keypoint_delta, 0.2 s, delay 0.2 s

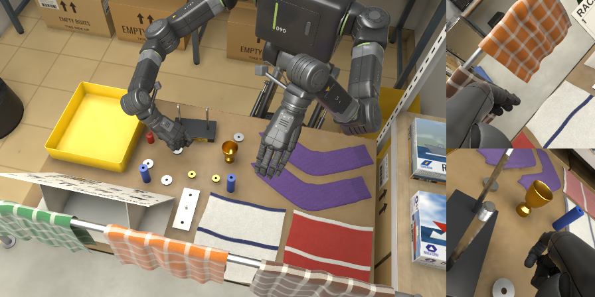R -148 1127 739, 0 100 0, 94 0 -34, 29, tips 16 16 107, 16 78 108, 6 44 74, -10 40 66, -22 39 59. L 126 832 520, 0 100 0, 50 0 87, 96, tips 15 12 123, 21 -106 124, 4 -106 125, -13 -107 122, -28 -104 102. Base. Camera 1173, 1 84 54, 100 -1 0

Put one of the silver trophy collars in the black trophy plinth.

R500506500496501502505501499t501500499i500500500m500500500r500500500l500500500 L500500500
